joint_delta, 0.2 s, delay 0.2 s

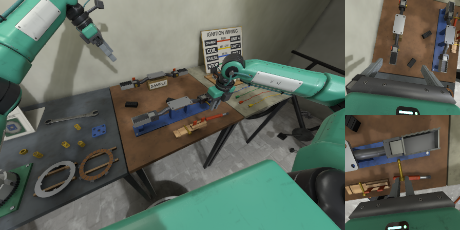R joints 100 75 -91 125 -87 91 -137, 466 -356 891, 9 1 -100, 13 -99 0, 14. L joints 102 11 -70 42 100 -96 -46, 775 56 1083, 6 -42 -91, -99 -14 0, 110. Torso joints 482. Head -19 46. Camera 131 -28 1273, 66 -22 -72, -32 -95 0

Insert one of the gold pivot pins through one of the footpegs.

R492475502467494493489486
